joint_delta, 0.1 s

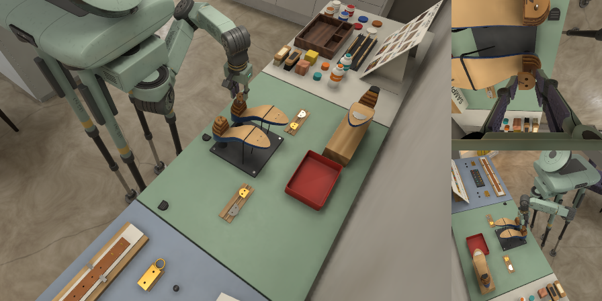R joints -111 108 56 132 62 105 60, 450 213 1001, 1 16 -99, -100 -3 -1, 33. Torso joints 605. Base. Camera 856 -452 1732, -34 47 -82, 82 58 0

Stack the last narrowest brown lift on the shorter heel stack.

R480502499511492495525490 T501
